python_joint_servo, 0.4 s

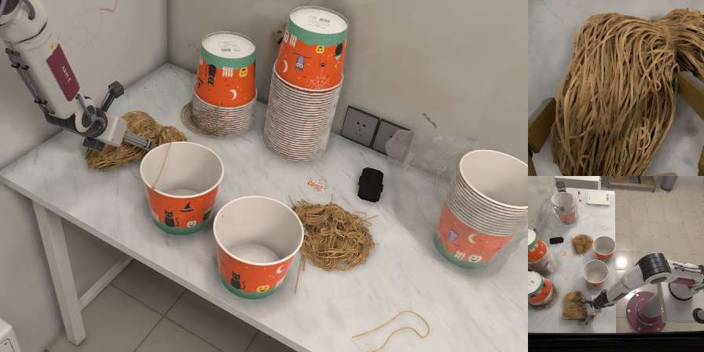R joints -12 50 110 0 -22 0, 669 135 23, 66 14 -74, 20 -98 0, 133. Camera -72 -556 842, 68 29 -67, 49 -87 12
arm.servo_j([-0.206, 0.869, 1.922, 0.004, -0.384, -0.003])
arm.gripper.move(0.133)

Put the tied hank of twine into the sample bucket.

arm.servo_j([-0.193, 0.869, 1.923, 0.005, -0.386, -0.003])
arm.gripper.move(0.064)
